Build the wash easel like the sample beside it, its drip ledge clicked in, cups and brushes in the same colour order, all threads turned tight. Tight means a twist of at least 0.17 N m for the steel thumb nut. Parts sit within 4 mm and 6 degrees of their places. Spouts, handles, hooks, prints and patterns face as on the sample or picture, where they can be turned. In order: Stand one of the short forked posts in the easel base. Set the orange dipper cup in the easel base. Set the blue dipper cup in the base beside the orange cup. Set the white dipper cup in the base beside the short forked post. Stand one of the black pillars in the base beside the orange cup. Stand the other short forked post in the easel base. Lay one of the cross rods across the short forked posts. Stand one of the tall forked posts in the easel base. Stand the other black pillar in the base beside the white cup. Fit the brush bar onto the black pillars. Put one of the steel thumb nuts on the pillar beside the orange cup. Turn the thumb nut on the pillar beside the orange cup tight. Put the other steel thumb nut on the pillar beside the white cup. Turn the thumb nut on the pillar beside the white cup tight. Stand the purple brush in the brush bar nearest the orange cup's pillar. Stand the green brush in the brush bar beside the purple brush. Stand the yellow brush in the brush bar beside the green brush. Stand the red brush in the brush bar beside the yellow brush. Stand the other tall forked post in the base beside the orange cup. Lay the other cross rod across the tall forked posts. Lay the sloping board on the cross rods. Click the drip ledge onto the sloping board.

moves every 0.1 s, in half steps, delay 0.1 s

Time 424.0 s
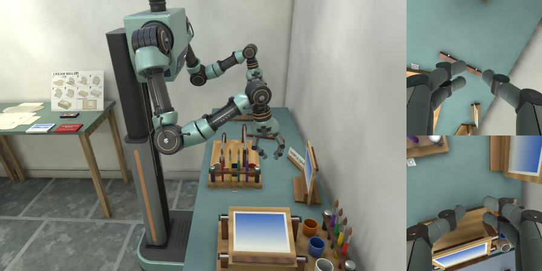C529 R548636448522598500595479477021t500480645i512519646m488519646e463613445 L566639606519598494597482517020t500519645i512482647m488482646e485614629

R552498517503510506500t500488500i500512500m500512500
R577496529503512506500
R588496534503512506500m500508500
R592494535501508510500
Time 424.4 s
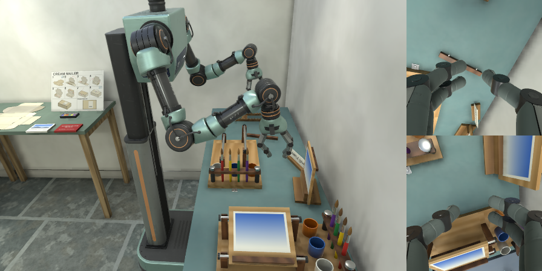C529 R554636450519598500594481473036t500473646i512526646m488526646e474615454 L566639606519598494597482517020t500519645i512482647m488482646e485614628

R590492534499504512500
R587494532499498514500
R587496532499494514500
R583502528499490514500
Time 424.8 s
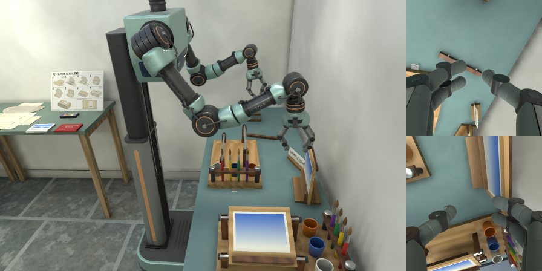C529 R575636458510600500594491468045t500468645i512530646m488531646e496607467 L566639606519598494597482517020t500519645i512482647m488482646e485614629

R571512525499488512500
R546524516501490508500
R521532508500492504500
R504524502
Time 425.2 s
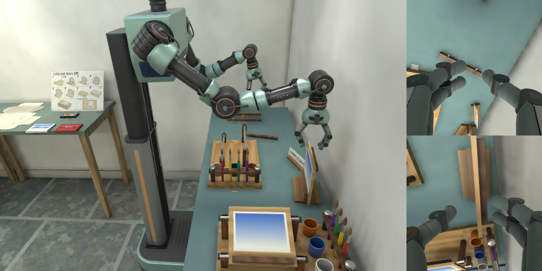C529 R590638463500600500597500475045t500468645i512530646m488531646e512594472 L567639607519598494597483517020t500519645i512482647m488482646e485614629

hold
hold
hold
hold
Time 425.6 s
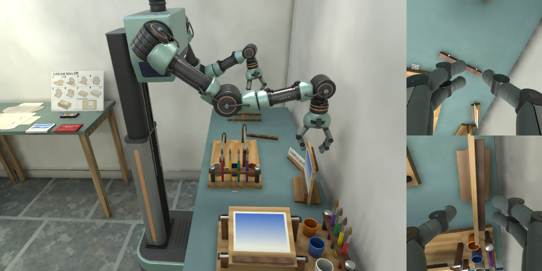C529 R591641463500600500597500477045t500468645i512530646m488531646e512593473 L566639606519598494597482517020t500519645i512482647m488482646e484614629

hold
R496498496
hold
hold
hold
